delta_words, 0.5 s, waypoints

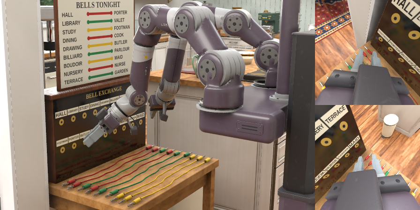R 0 477 1919, -21 67 71, 96 0 28, 27. L -229 484 1568, -73 68 -9, -11 1 99, 27. Base. Camera 646, 0 22 97, 100 -1 0

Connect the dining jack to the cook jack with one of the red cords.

R left 33 down 119 away 46 tipnear 3 cw 31 L left 55 down 118 away 16 tipaway 1 ccw 32 tipright 2 B500500500
